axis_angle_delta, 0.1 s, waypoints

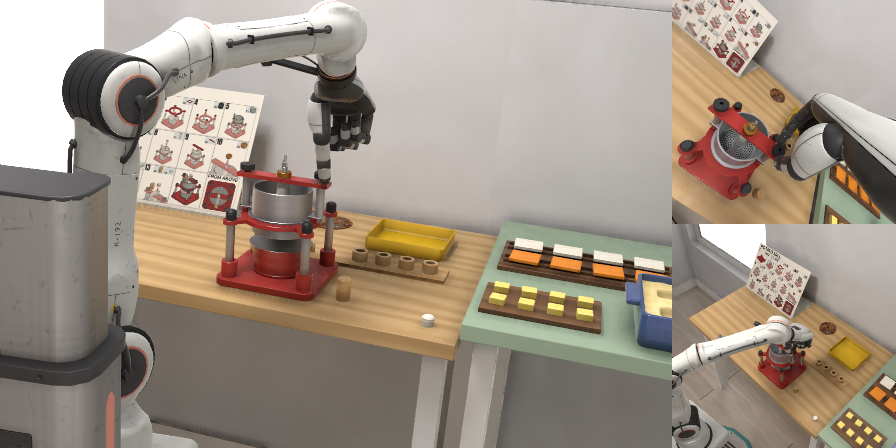R 553 -211 222, 0 0 -100, 100 0 0, 9, tips 15 44 177, 27 85 178, 10 63 99, -14 59 88, -31 58 79. Base. Camera -944 -441 596, 95 13 -30, 16 -98 8

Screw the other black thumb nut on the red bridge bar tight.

position: 0.0 0.0 0.1; gripper: 0.0; thumb: 0.8 0.4 -0.1; index: -0.4 -0.3 -0.1; middle: 0.0 0.0 0.0; ring: 0.0 0.0 0.0; little: 0.1 0.0 0.0
base: 0.0 0.1 0.0
